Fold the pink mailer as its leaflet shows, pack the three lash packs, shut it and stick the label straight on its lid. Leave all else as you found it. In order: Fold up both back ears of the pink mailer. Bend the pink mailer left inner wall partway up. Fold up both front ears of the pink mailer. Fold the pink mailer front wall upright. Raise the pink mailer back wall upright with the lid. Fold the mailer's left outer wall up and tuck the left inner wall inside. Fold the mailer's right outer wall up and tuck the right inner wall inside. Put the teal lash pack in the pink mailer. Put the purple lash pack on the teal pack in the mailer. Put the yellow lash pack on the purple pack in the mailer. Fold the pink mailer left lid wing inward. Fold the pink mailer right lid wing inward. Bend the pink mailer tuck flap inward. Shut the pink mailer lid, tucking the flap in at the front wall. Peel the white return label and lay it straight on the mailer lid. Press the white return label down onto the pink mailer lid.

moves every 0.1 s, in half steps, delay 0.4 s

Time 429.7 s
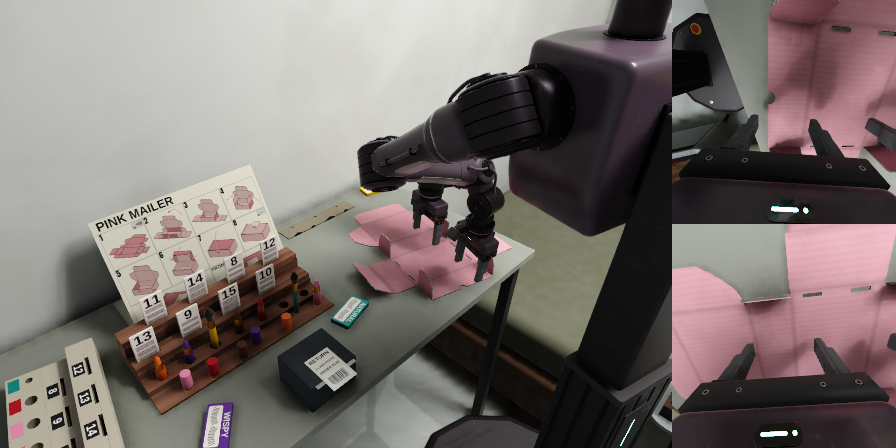C533 R560696533501600500545500410085e624593517 L581695492496600508456491589072e520601457

R501522499 L500502500
R501524499 L496502507
L490500516
L489500520
L492500517
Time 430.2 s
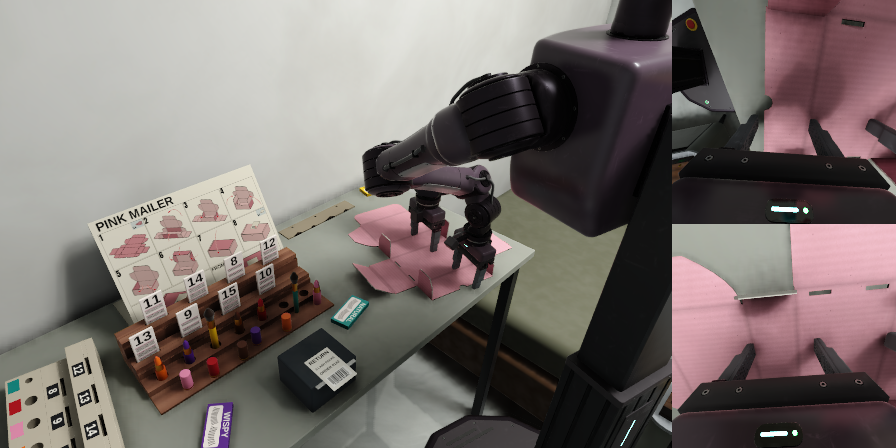C533 R559701533501600500546500411085e620594514 L580701493496600508455491589072e522602456

L494498511
L493494510
L494486511
L493476513
L490466516
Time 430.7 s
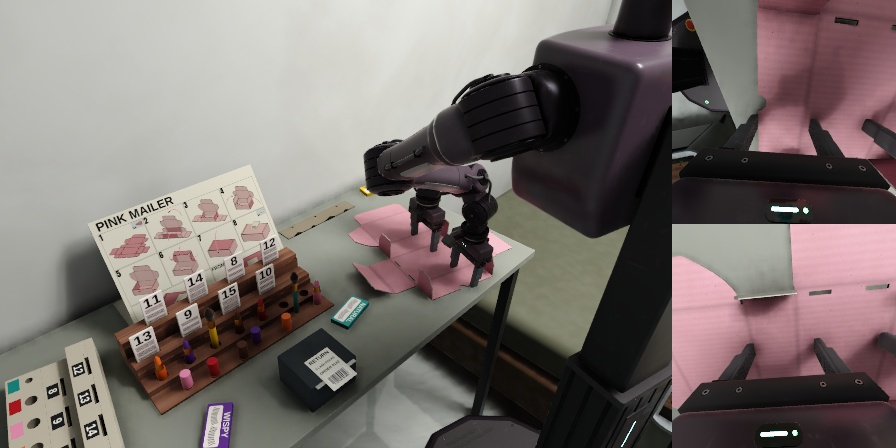C533 R559701533501600500546500411085e619594513 L579701495496600507455492589073e522602457

L487460521
L483458528
L482462530
L496488504
L511520474
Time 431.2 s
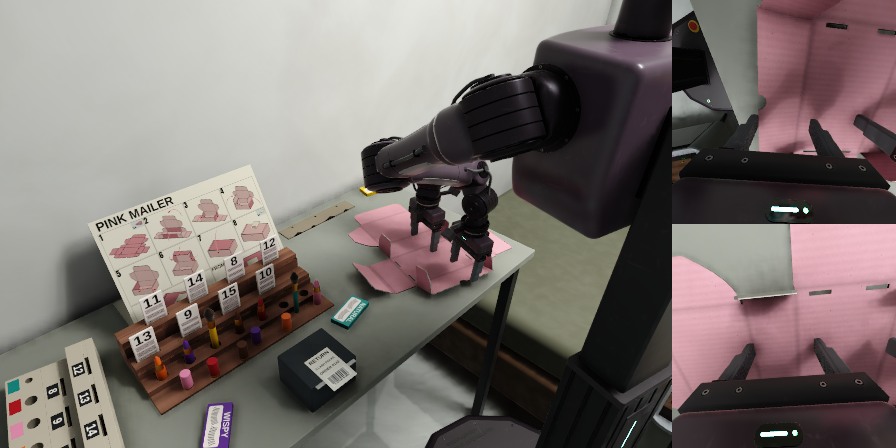C533 R559701533501600500546500411085e619594513 L579694496497600507455492589073e520600457

L513546473e508516491
L507556487501500499490e510516493
L500534500501500493500
L497506503501502487479
L496476504503502486500
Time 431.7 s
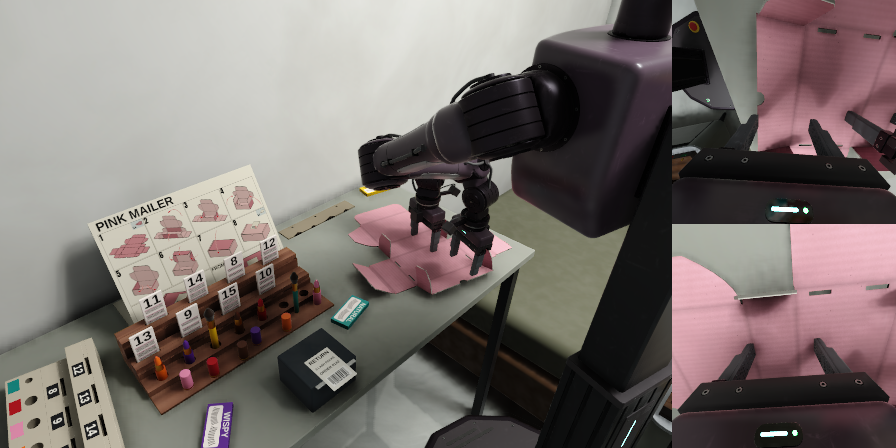C533 R559701533501600500546500411085e619594514 L579695494496600508454491589072e520600457

L494460506503502486468
L486456523503500486500
L476462541504498487484
L472476548504500487500
L469492554504498487488
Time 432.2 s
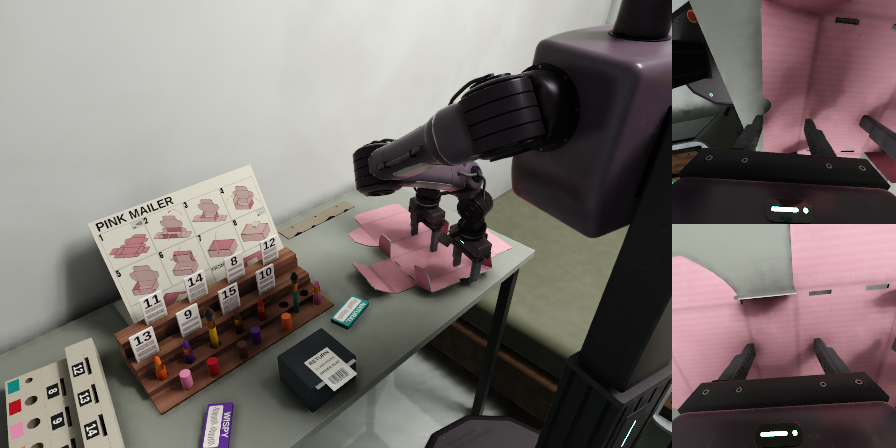C533 R559701533501600500546500411085e619594514 L580696494505599509455494589051e516601454

L479514533504498487500
L493526510504500487491
L499526496503500491500
L497524497503500497491
L500518497501500501500
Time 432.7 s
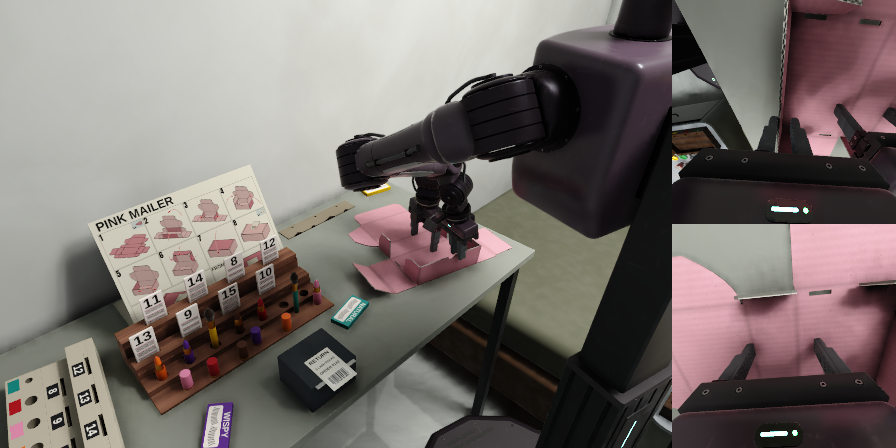C533 R559701533501600500546500411085e619594513 L575690502520597511454499589018e508596450

L497514500
hold
hold
hold
R501482499 L497514500
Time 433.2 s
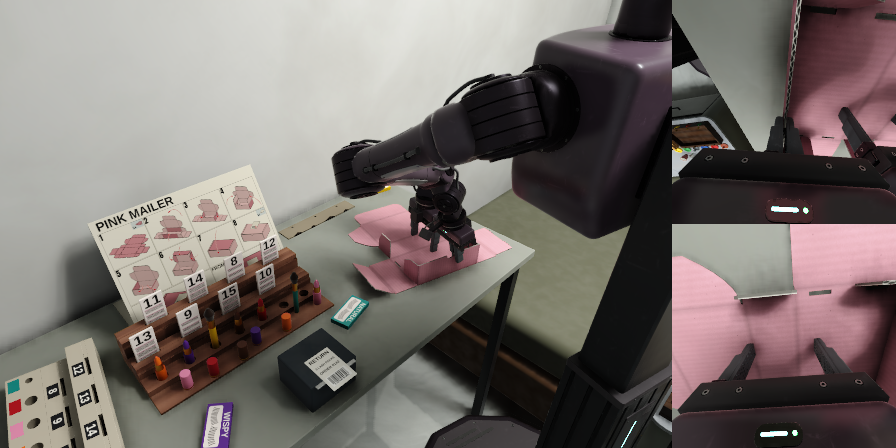C533 R559701533501600500546500411085e619594513 L576692501524596513454500589002e507598447

R501440499499500501489
R504412504
R517412508
R538438527500500503500
R557470545499500504500
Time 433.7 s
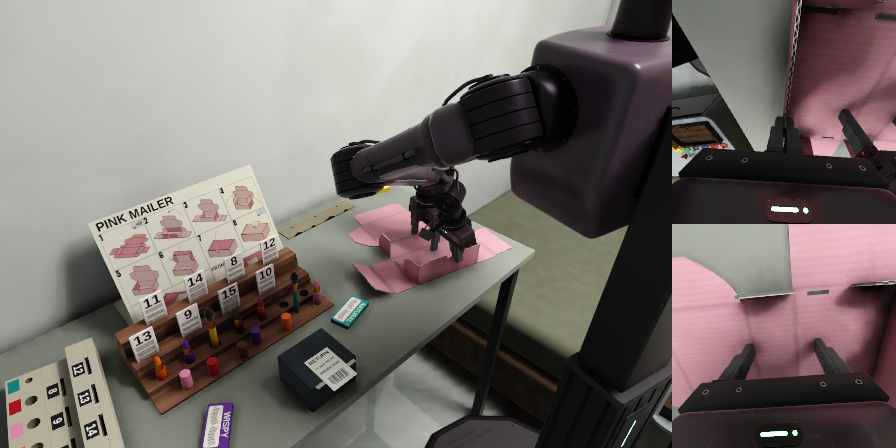C533 R559698533501600500546500411085e620594514 L576692501524596512454500589002e507598447

R562496551
R555512546497500503500
R534534528
R516552510
R503560497
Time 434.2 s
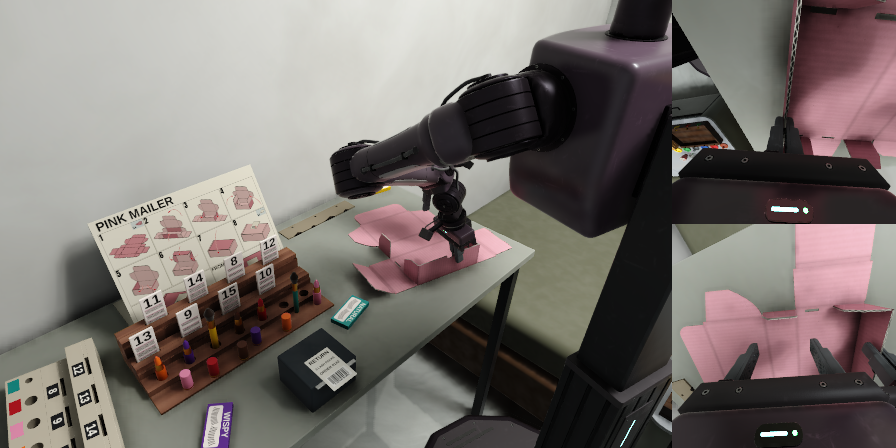C533 R570682541498600500546501411074e638587525 L576692501524596512454500589002e506598447

R503554494
R507534487
R511510483e507500501
R511494480
R511484483
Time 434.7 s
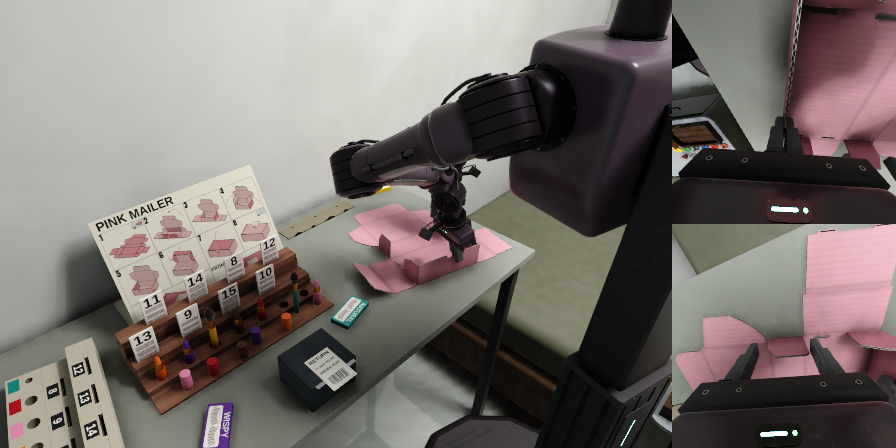C533 R574695545498600498546500411074e638592523 L576692501524596512454500589002e507598447

R511478477
R513474473
R517474466
R520476460
R522482457
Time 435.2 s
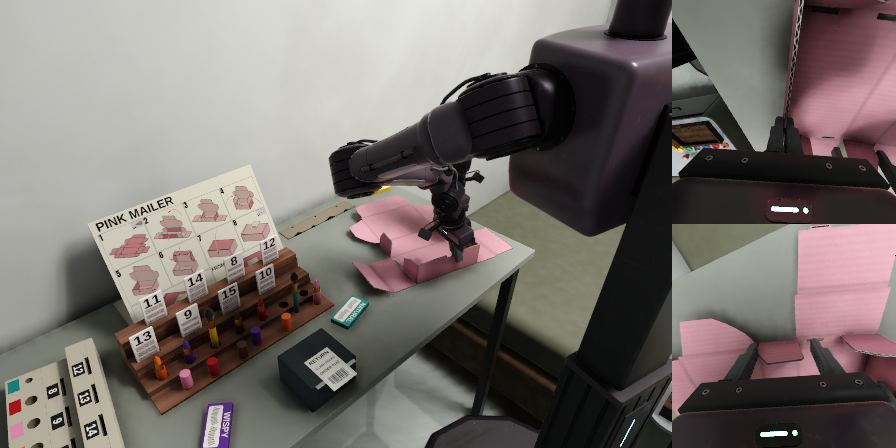C533 R577693541497600500545501411074e643590525 L576692501525596513455500589002e506598447

R527490456
R527498453494498497500
R528504452
R528512452
R527518456494498494491
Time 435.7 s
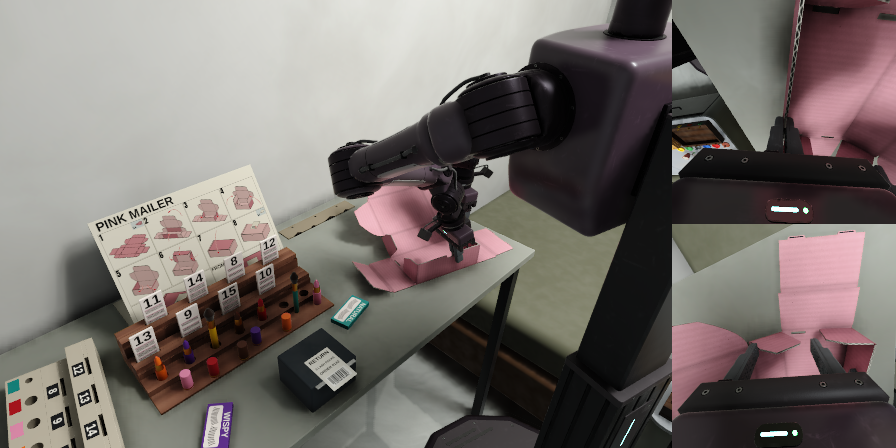C533 R580686534496600501545503411074e651589526 L576692501525596513455500589002e506598447

R524520462496500493500
R518520473497500492500
R513520484
R513522484
hold
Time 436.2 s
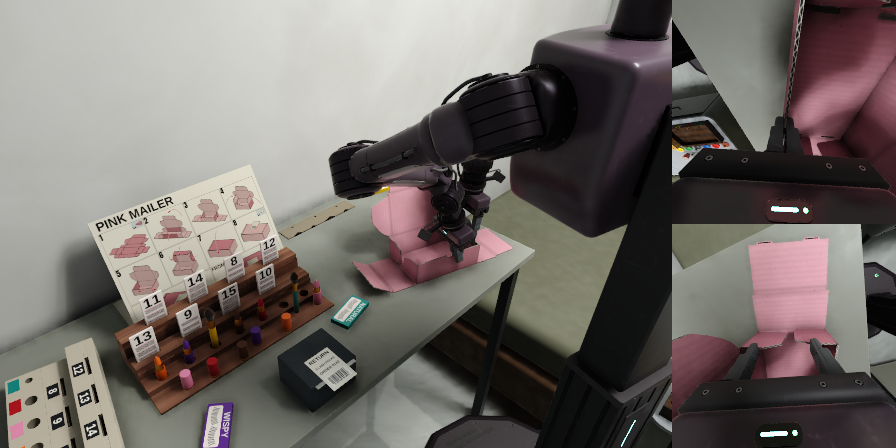C533 R585685524497600501546503411074e656590526 L576692501525596513455499589002e506598447

R508520491
hold
R508520491500500497500
hold
hold
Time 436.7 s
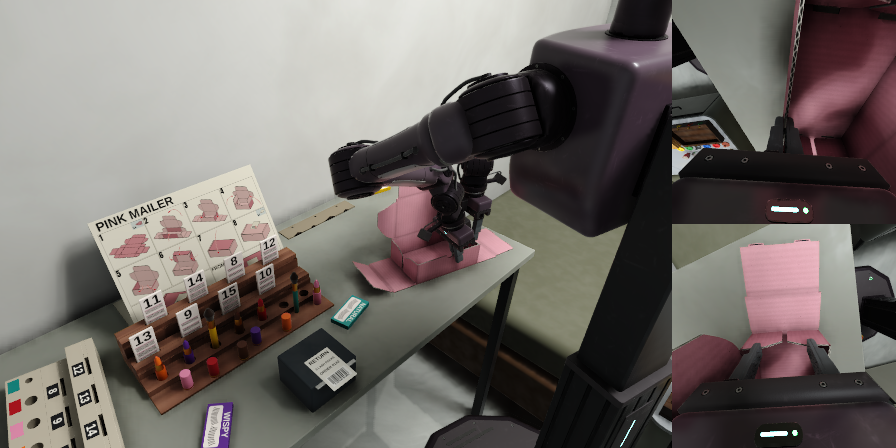C533 R585686523499600501546501411064e655590525 L576692501525596513455500589002e506598447

L500500500500500500500
hold
R508520491499500499500
hold
L501500499
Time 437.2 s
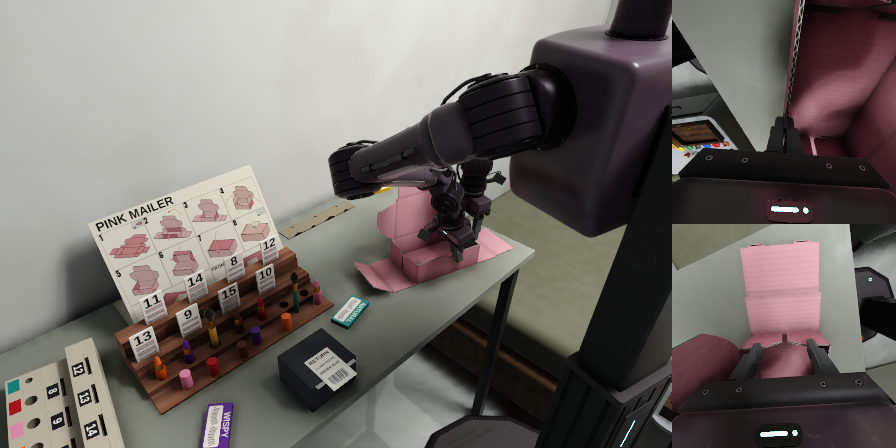C533 R585686523500600501546501411064e654590525 L576692501526596513455500589002e506598446

hold
hold
hold
L501500499500500500520
hold
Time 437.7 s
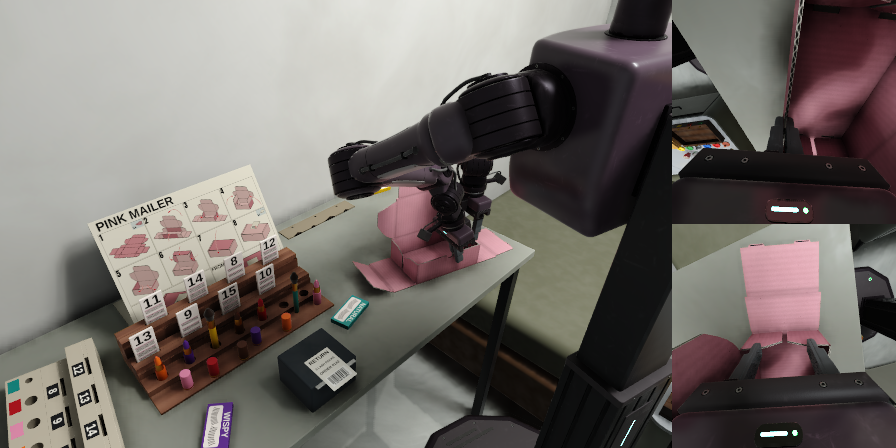C533 R585686523500600501546501411065e655590525 L576692501526596513455499590002e506598446

hold
hold
L499498499
hold
L496492499497498503500
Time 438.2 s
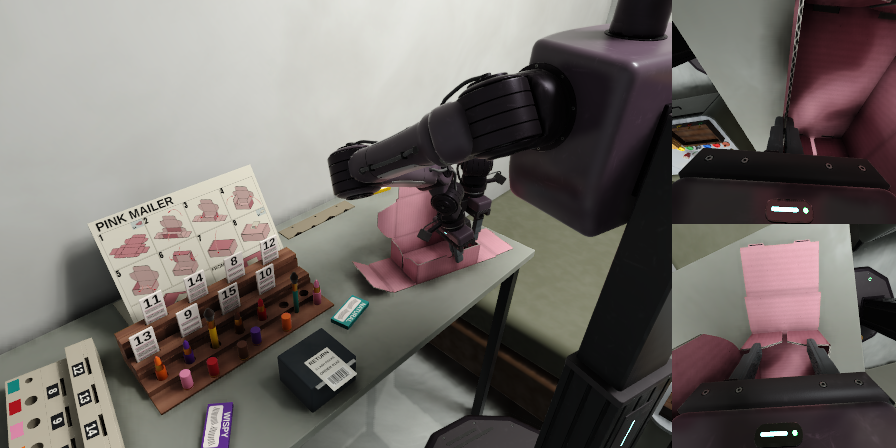C533 R585686523500600501546501411065e655590525 L576692501526596513456499590016e506598446

L487464493497498506500
L473440487499504507478
L450444482497520509500
L433462476496538513500
L421478475494552517500
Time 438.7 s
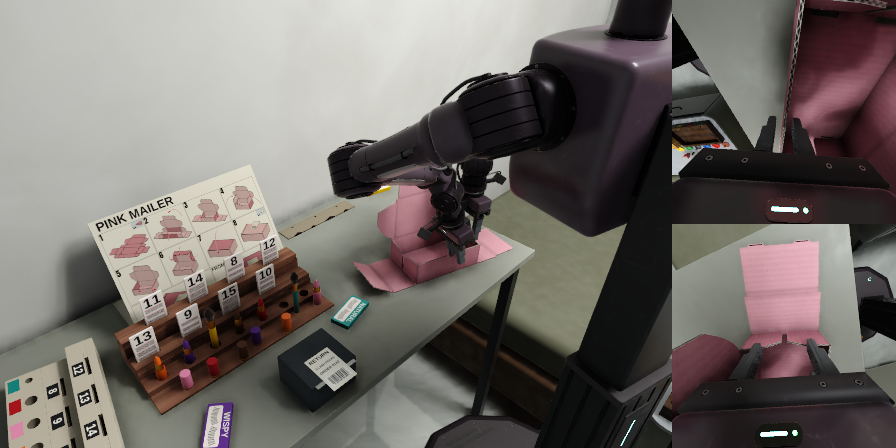C533 R585686523500600500546500411065e655590525 L575689501524596512455500589022e505596446

L414488474494560520500
L409490475494560520500
L412492475494560520500e482458502
L411498476496560518500e482458499
L409506481497562514500e483472489
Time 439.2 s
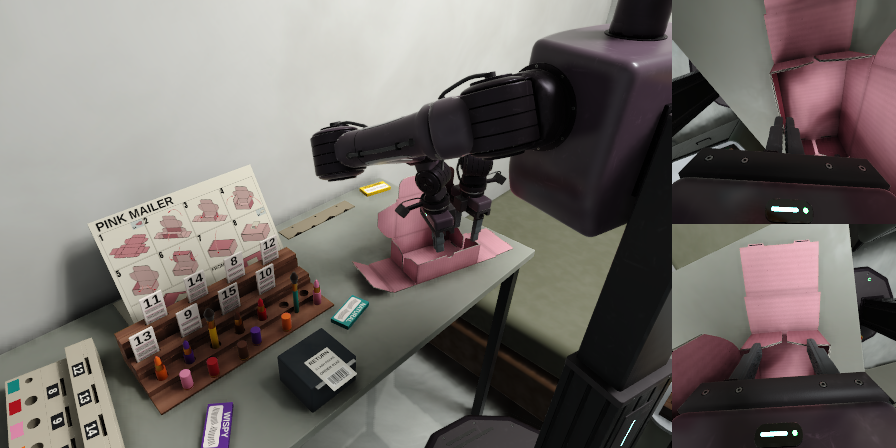C533 R585686523500600500546500411065e655590525 L559679495515599503485499599000e498588445

L411516485497562509500e479480476
L412524486500564503500e479480473
L412530489500564500500
L415532492500562500500
L419532493501560499500
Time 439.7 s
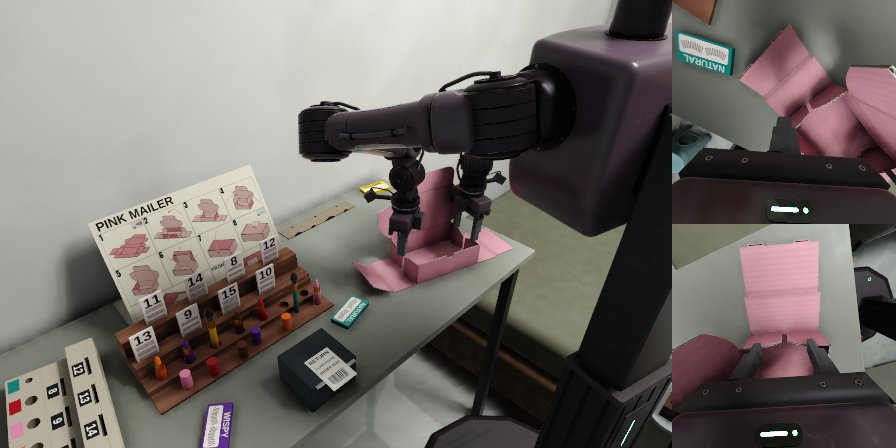C533 R585686523500600500546500411065e655590525 L531680489498600496547505588000e491576442

L429528492503554500500
L456516493501536501500
L482506499500516500500
L496500501500504500500
hold
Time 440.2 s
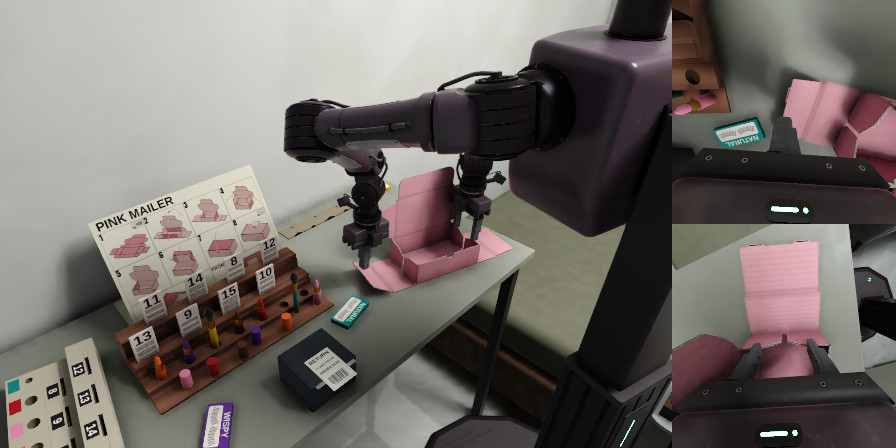C533 R585686523500600500546500411065e655590525 L508688487496600498587505550000e486573435

hold
hold
hold
L503500500
hold
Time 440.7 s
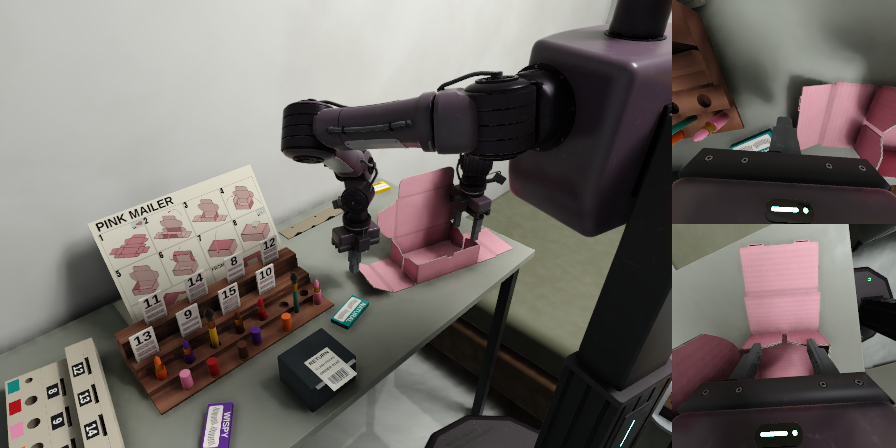C533 R585686523500600500546500411065e655590525 L506689486496600498590505543000e486573434

L503500500
hold
hold
R508520494 L501530501500502500500
R507520496 L501556504
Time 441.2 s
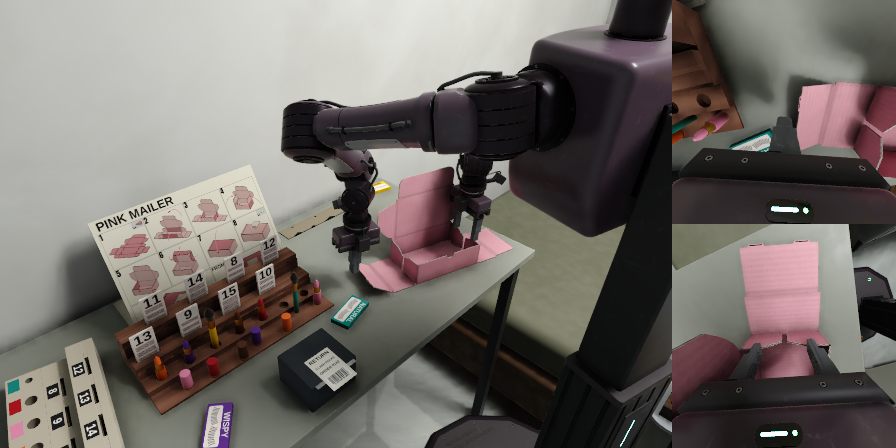C533 R585686523500600500546500411065e655590525 L506689486496600498590505543000e486573434

L510544504
L521514510
L527490513
L527476513
L535474515
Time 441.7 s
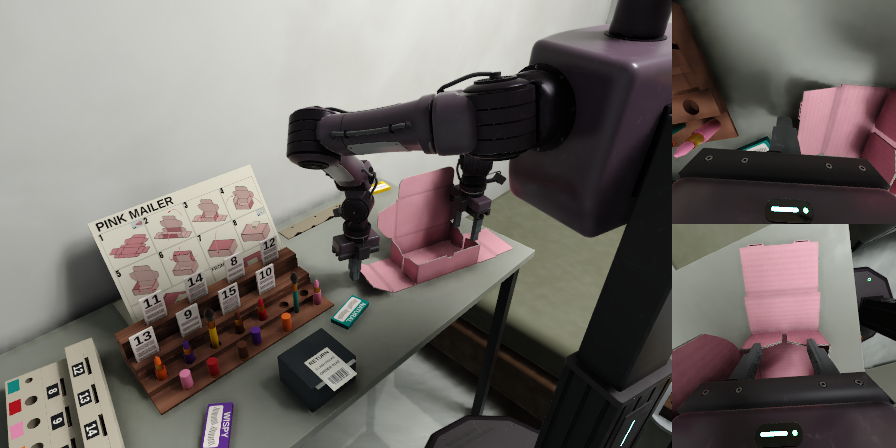C533 R585686523500600500546500411065e655590525 L506697487496600498590505542000e489578437

L538480518500500500510
L543490520500502500509
L540494517501502501516e514500525
L526486514511500500500
L510476513521500498524
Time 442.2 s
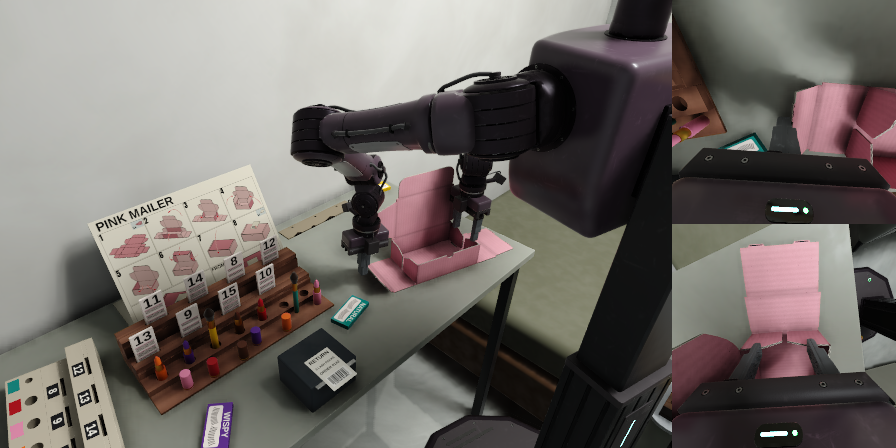C533 R585686523500600501546500411065e654590525 L514692491495600498590505543000e490577440

L506468511524500501500
L510464516523500506516
L516466521523500508500
L519468524523500511508
L523470523523500511500
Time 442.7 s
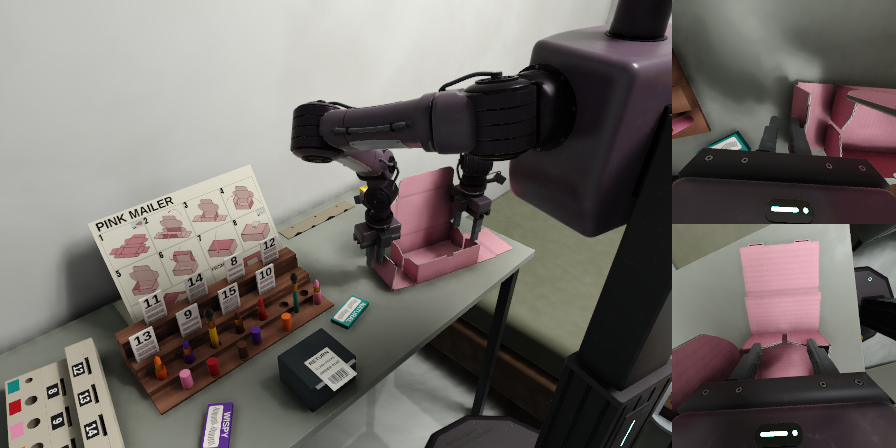C533 R585686523500600501546501411065e655591525 L519688494495599511591500542023e488574438

L527474524521500510509
L531482525521500510500
L535490527521500510508
L538498527521500510500
L540504528523500508505
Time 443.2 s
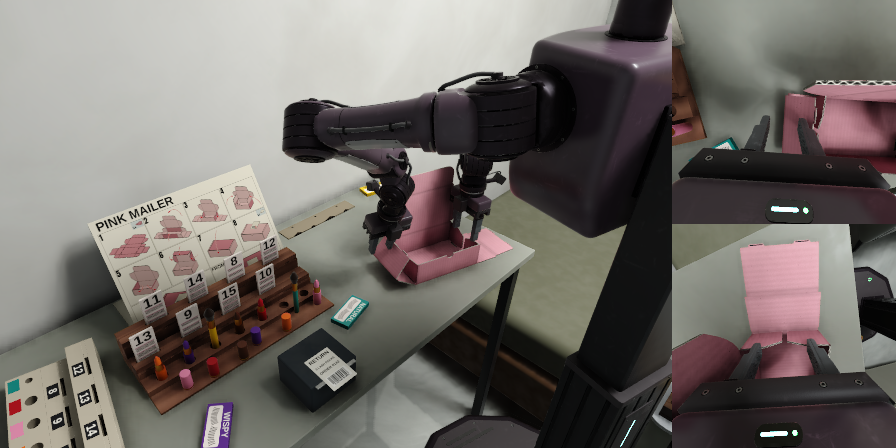C533 R585686523500600501546501411065e655591525 L524679500486594531591500542048e487573435

L535512527521500510500e523518531
L534520522521500510492
L538528521
L535536518504500501483
L523536511
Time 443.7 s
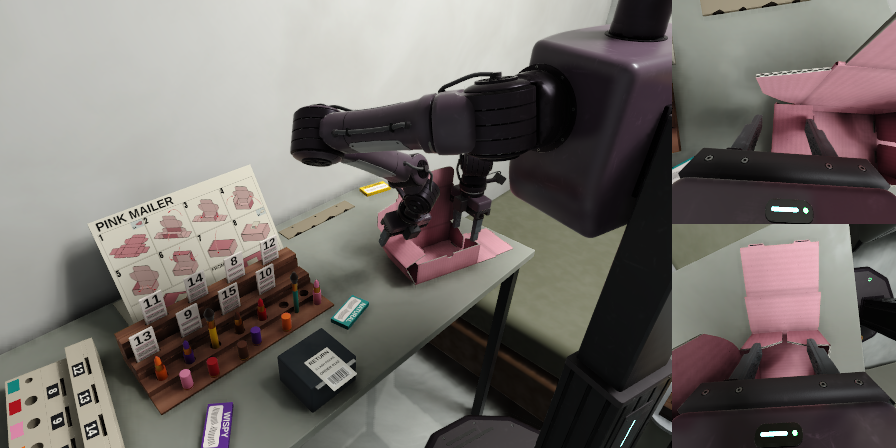C533 R585686523500600501546501411065e655590525 L534679507477584549591500542061e491577441

L504534501500500500472
L493530496
L501530496497502497484
L499532496
L503530497496504496490
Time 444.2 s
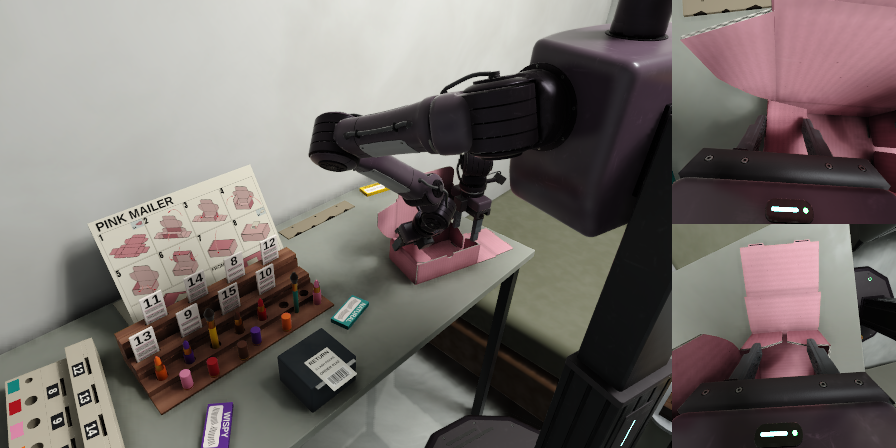C533 R585686523500600500546501411065e654590525 L540687511474580554590500543045e497583447

L499524496497502497490
L497528494497502497490
L497532494497502497490
L497536494496502499490
hold
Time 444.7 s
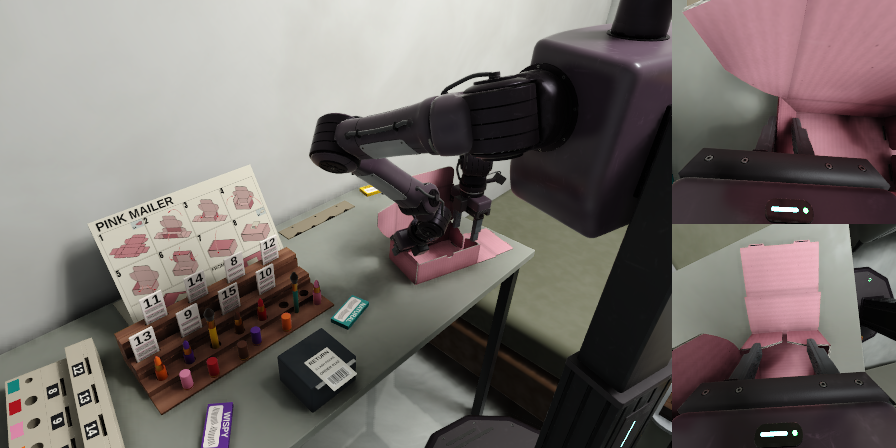C533 R585686523500600501546501411065e654590525 L537690510474580555590500543020e498584448

hold
hold
hold
L499536496494500497506
hold
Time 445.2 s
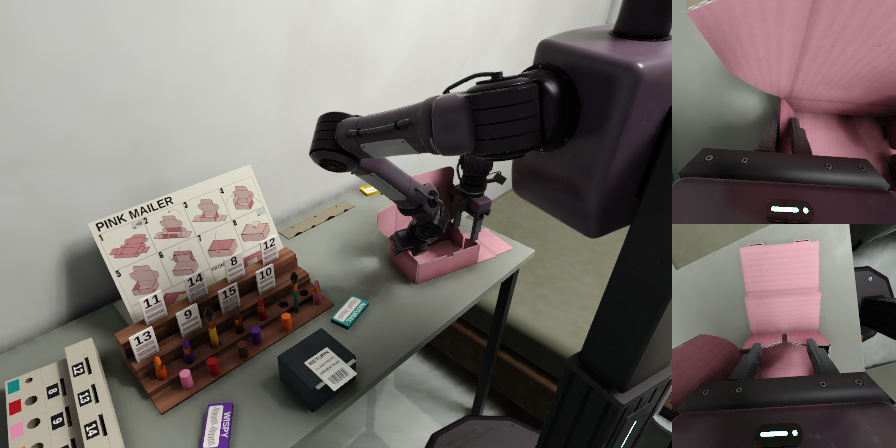C533 R585686523500600501546501411065e654590525 L537690509474579555590500543017e497583448

hold
L501534496496500499506
hold
hold
L501532496494502497500
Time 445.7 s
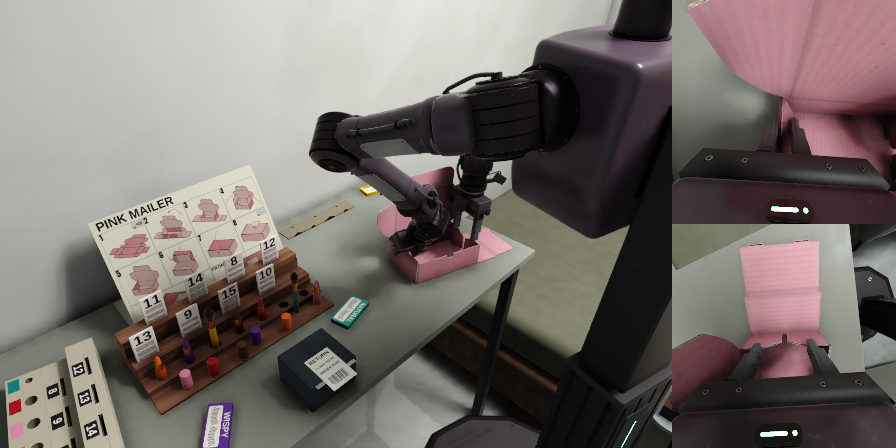C533 R585686523500600501546501411065e654590525 L537691509474579555590500543015e497583448

hold
hold
L501532496493502499506
hold
L503530497494502497506
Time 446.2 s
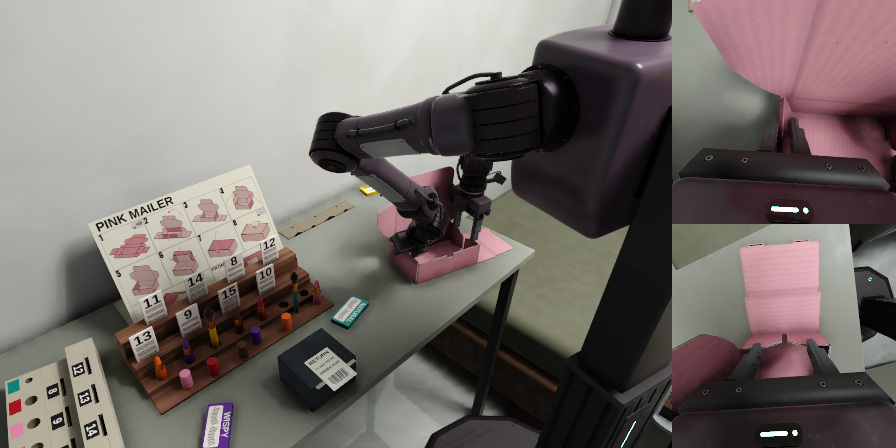C533 R585686523500600501546501411065e654590525 L537691509474579556590500543015e497583448

hold
L503530497
L503530497494502497506
hold
hold
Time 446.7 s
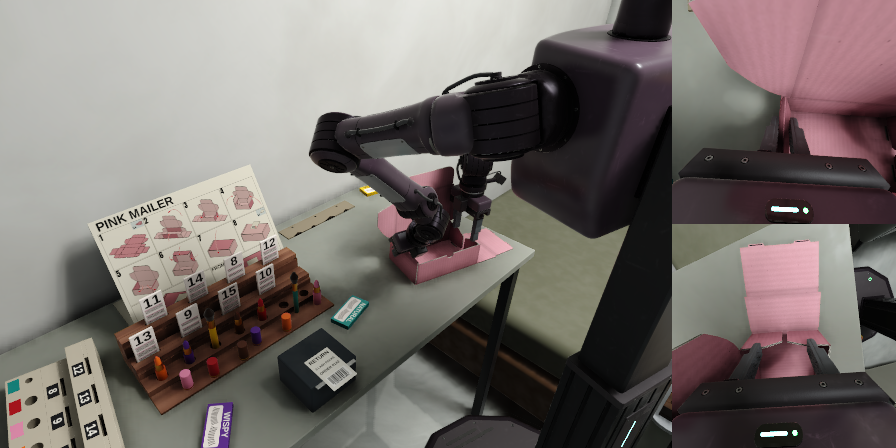C533 R585686523500600501546501411064e654590525 L536691509474579555590500543013e497583448

L503536497494502497508
L504544499
L504552499
L504556499
L506556497e514532497
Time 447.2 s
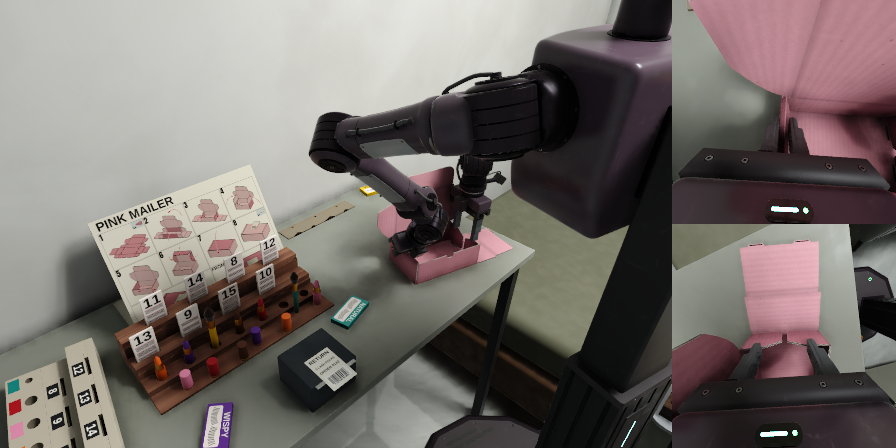C533 R585686523500600501546501411064e654590525 L536691509474579556590500543012e498583448

L506546497493502496508e508530491
L506546497e513526499
L504546496
hold
hold
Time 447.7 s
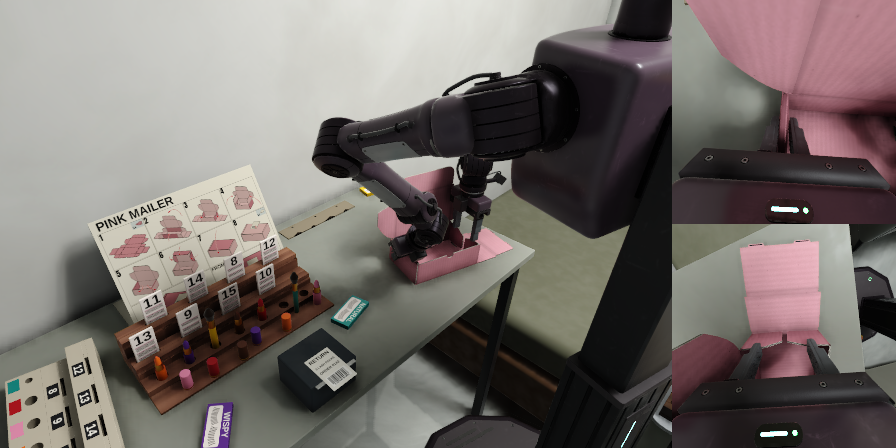C533 R585686523500600501546501411064e654591525 L536695509474580554590500544014e498587447

L504540499
hold
hold
L503520500506504500506
L503506500
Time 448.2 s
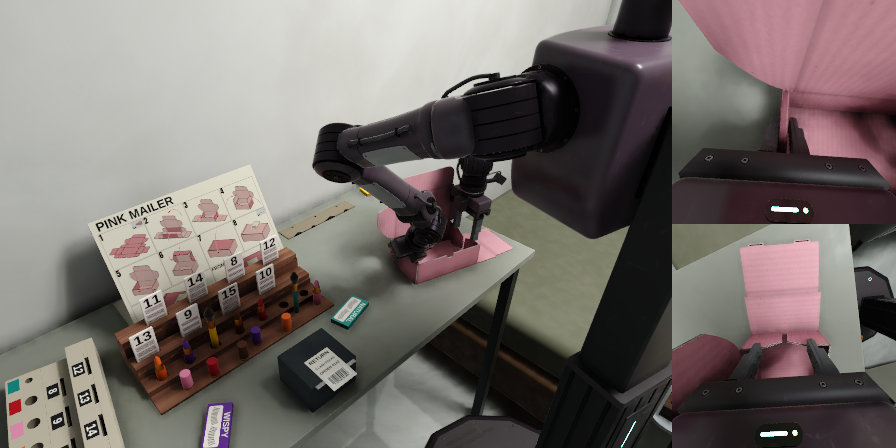C533 R585686523500600501546501411064e654591525 L536696509474582552590501544013e498588446

L504504501
hold
hold
L504504501506506503506
hold
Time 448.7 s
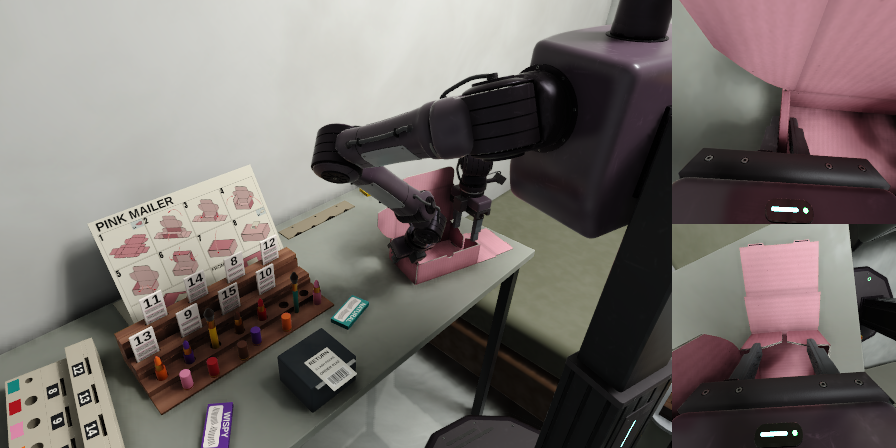C533 R585686523500600500546500411065e655591525 L536697509475582551590500544013e498588446

L506504500506506503506
hold
hold
L506510500506506503508
L506516500
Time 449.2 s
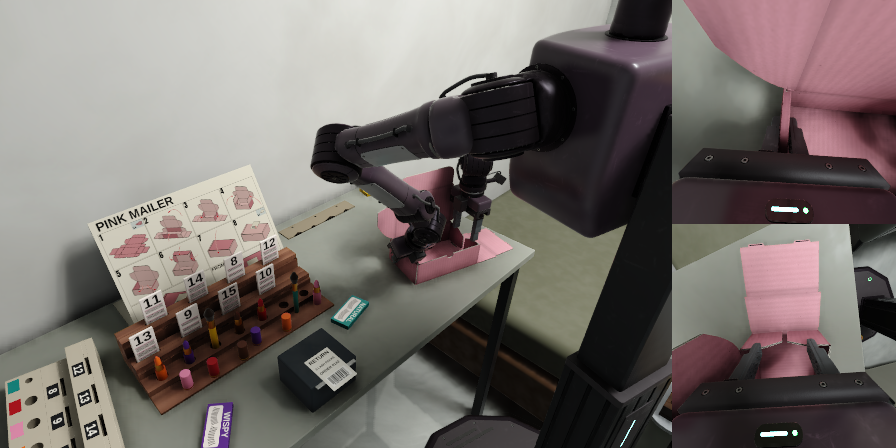C533 R585686523500600501546501411065e655591525 L536697509475582551589500545011e498588445

L504522501
L504528501
L504532501
L506536500
hold
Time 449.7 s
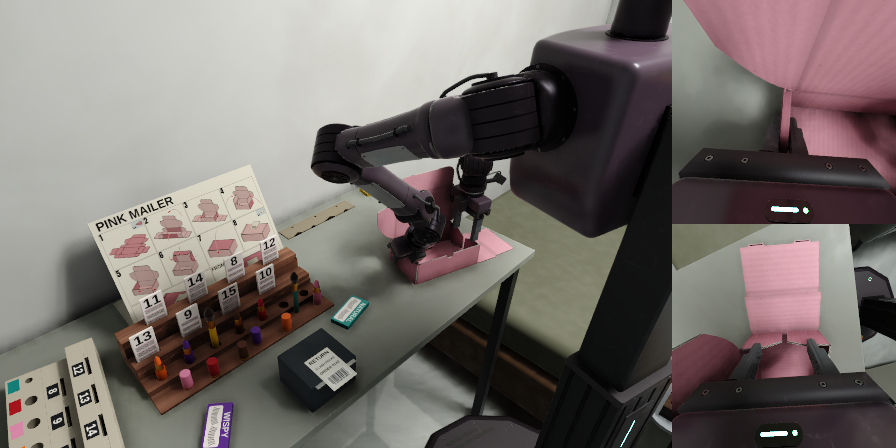C533 R585686523500600501546501411065e654590525 L536697509475582551590500545010e498588445

hold
L503522500506504503492
L501508499
L501500499
L503496500
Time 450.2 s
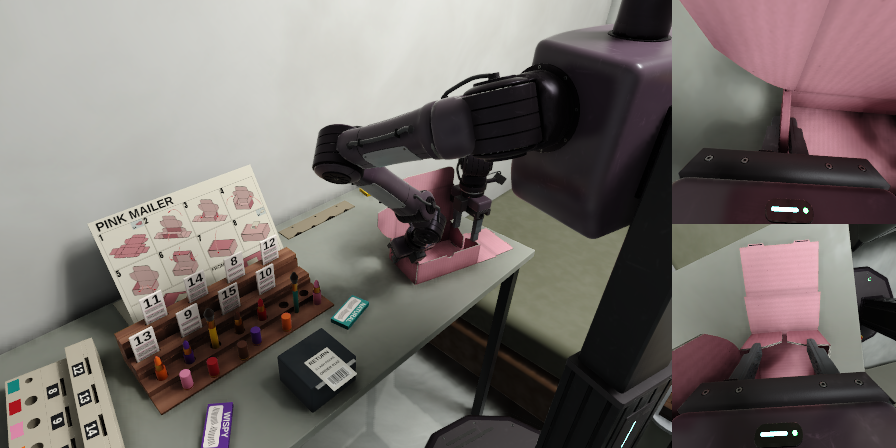C533 R586686523500600500546500411065e654590525 L536697509475582551590500544011e498588446

L504494499506506503500
hold
hold
hold
L506502500507506501508
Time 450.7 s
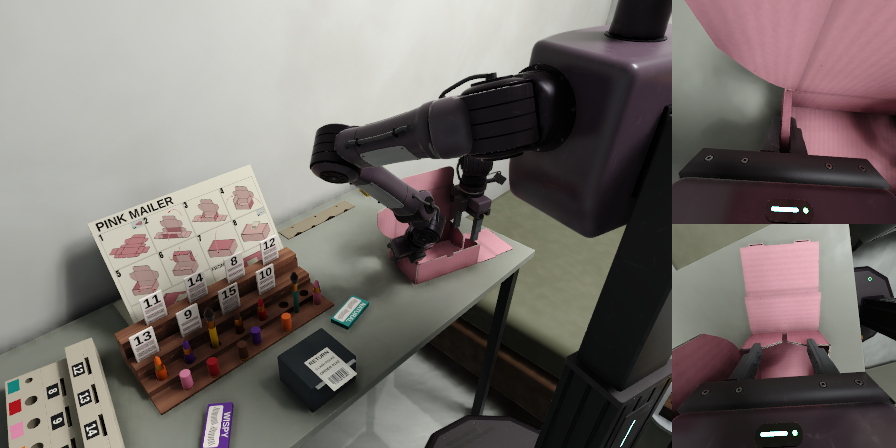C533 R585686523500600501546501411065e655591525 L536697509475582551590500544009e498588445

L504508501
L506512500
L506518500
L504524499
L504528499
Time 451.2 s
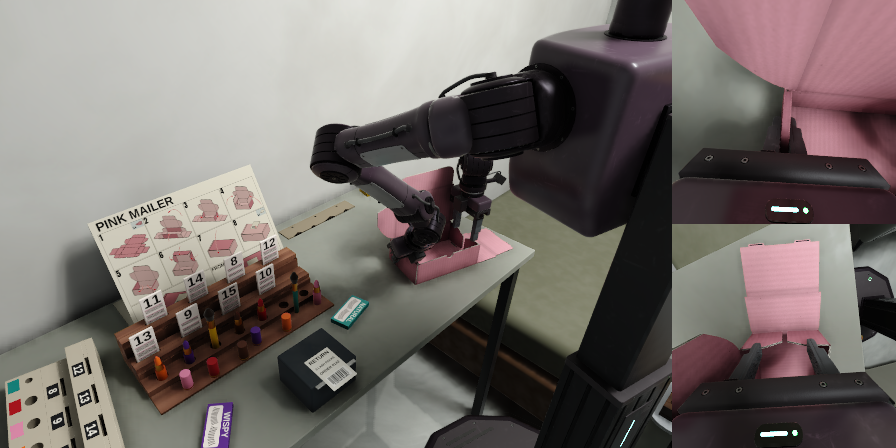C533 R585686523500600501546501411065e655590525 L536697509475582551590500544008e498588445

L504532499
L504534499
hold
L504534499506504503508
hold
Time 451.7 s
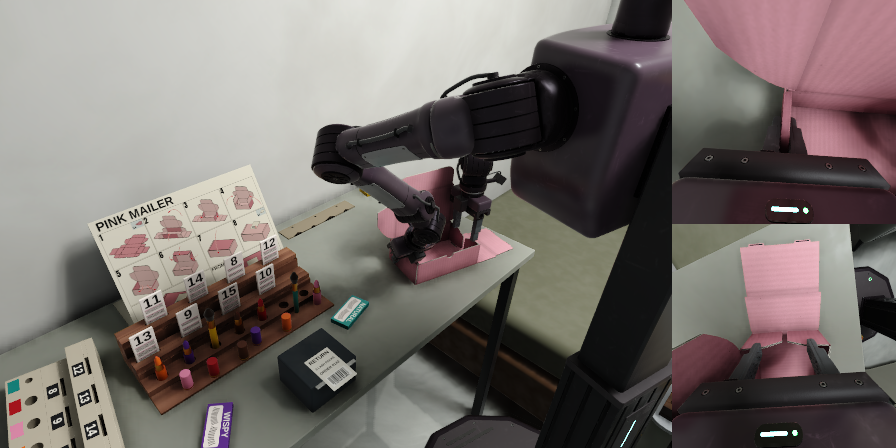C533 R585686523500600501546501411065e654590525 L536697509475582551590500544009e498588445

hold
hold
hold
hold
R520498500499486499460 L504524499
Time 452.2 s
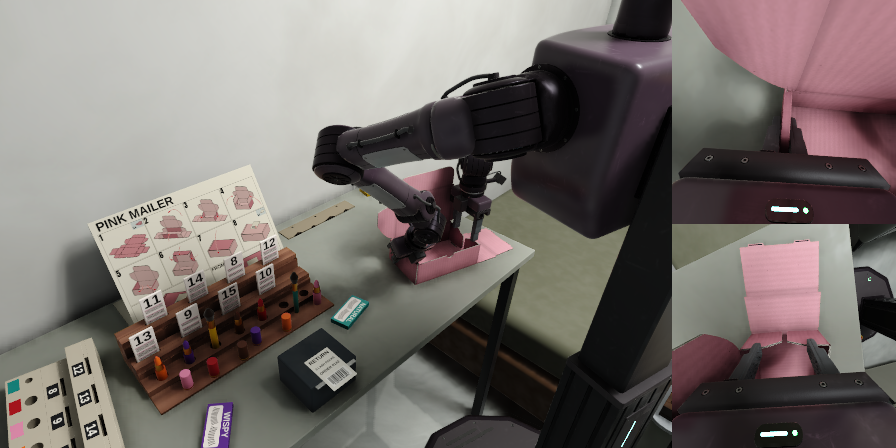C533 R585686523500600500546500411065e654591525 L536697509474582551590501544009e498588445

R534480503497470497460 L504516499
R544474510499454499460 L504512499
R551480511499444499500 L504508499
R554490514499440496460 L503508500507504501500
R554494517497438494460
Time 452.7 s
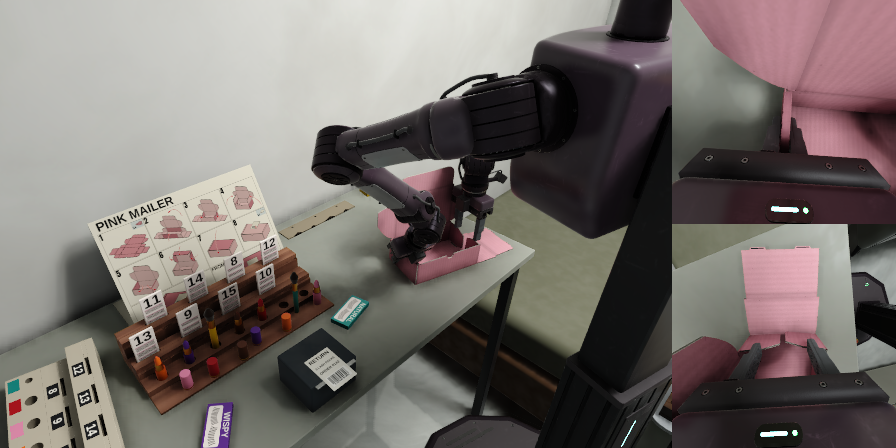C533 R588685523501600499552499415065e655590526 L536697509475582551590500544009e498588445

R551498520497438497471 L501508499
R551506522497440497500
R550514527499438499500
R545520531500438500500e521480501
R545526534500438500500
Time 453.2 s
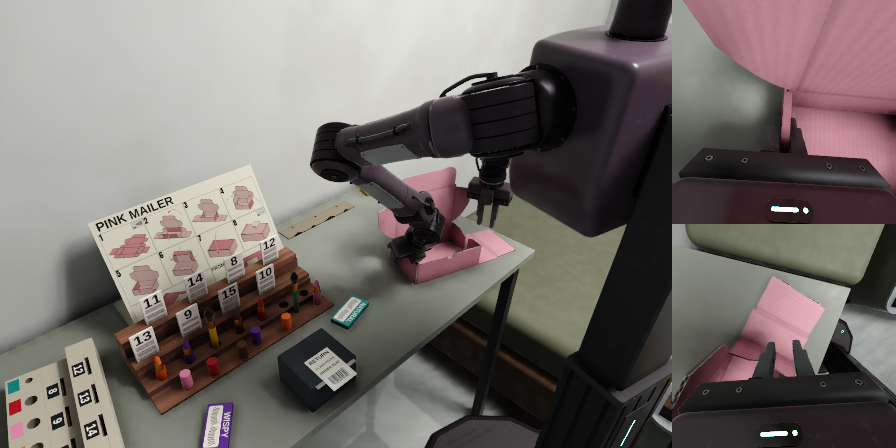C533 R602681527504600499589496454017e665583528 L536697509476582552591500542009e498587445

R543528537500438500500
R541528535500442500500
R537524531500448500500
R524516518500466500500
R510508507501484501500
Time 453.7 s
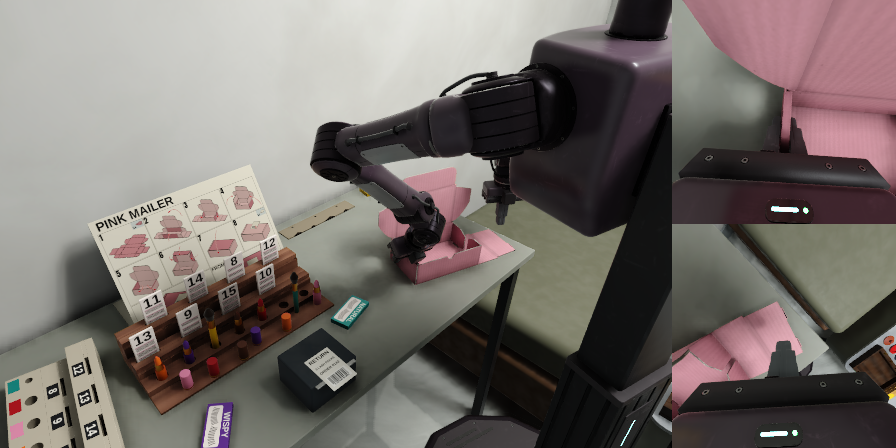C533 R616687537506600501598494516000e674578527 L536697509476582552591500542009e498587446

hold
R500500500500498500500
hold
hold
hold
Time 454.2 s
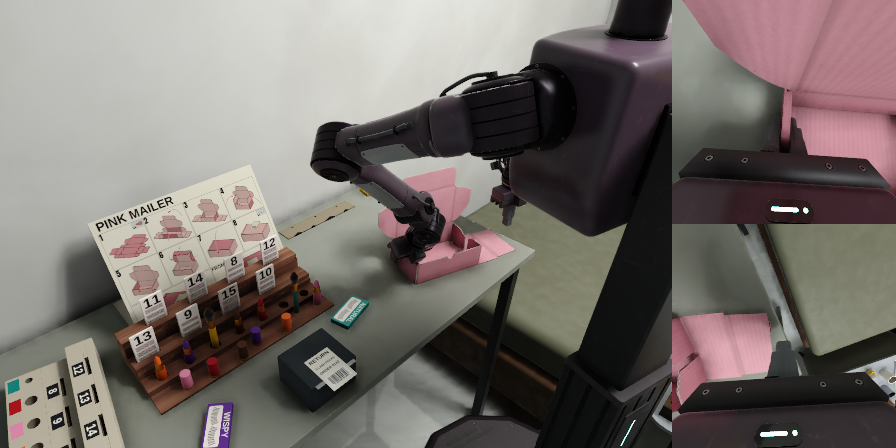C533 R621691541505600502590495542000e677577527 L536697509476582552591500542009e498587445

hold
hold
R497500497
hold
hold
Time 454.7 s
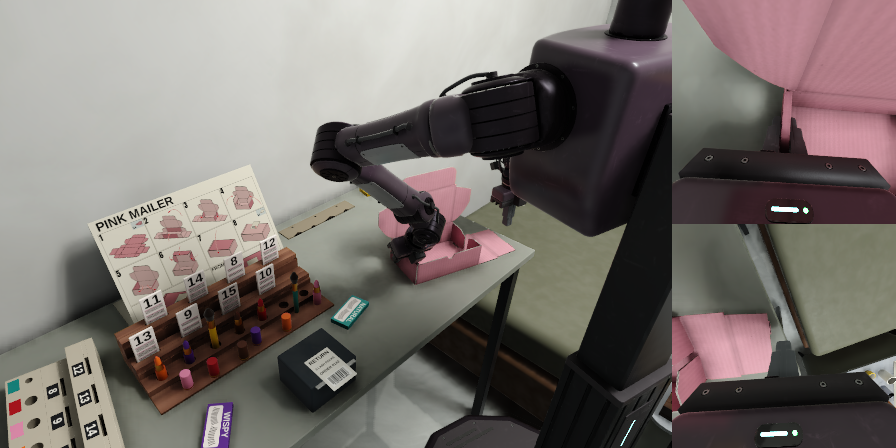C533 R621691542505600502590495543000e676577527 L536697509476582552591500542009e498587445

hold
R499532487501504499500
R498560479501506499500
R498554482
R497528492
